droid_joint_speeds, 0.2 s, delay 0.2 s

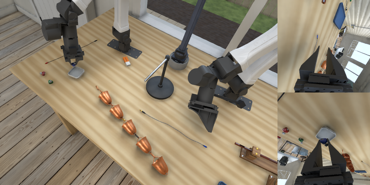R joints -21 -3 122 48 78 -72, 331 -409 57, 28 11 -95, -77 62 -15, 21. L joints 43 -21 151 17 132 -50, 319 251 74, 75 22 -62, 63 7 78, 26. Camera 700 129 672, -52 -25 -82, -51 86 5

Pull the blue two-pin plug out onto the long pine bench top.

[0.00, 0.00, 0.00, 0.00, 0.00, 0.00, 0.78, -0.36, 0.33, -0.42, 0.43, -0.53, -0.24, 0.65]
